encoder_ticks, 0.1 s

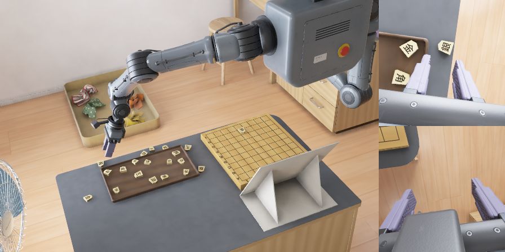R joints -13 -1 -12 130 27 -102 -104, 377 -168 194, 25 21 -95, 97 -3 25, 94. L joints 70 65 -116 67 -46 -16 -1, 416 667 67, 5 40 -92, 99 -14 0, 38. Torso joints 554. Base. Camera -1150 994 1305, 74 -33 -59, -45 -89 -7
1901,2036,1912,3524,2352,891,862,94,2846,2787,729,2808,1526,1871,2038,38,554,0,0,2048

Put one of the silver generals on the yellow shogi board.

1901,2035,1912,3523,2352,891,860,94,2830,2755,673,2721,1618,1920,1964,38,555,0,0,2048
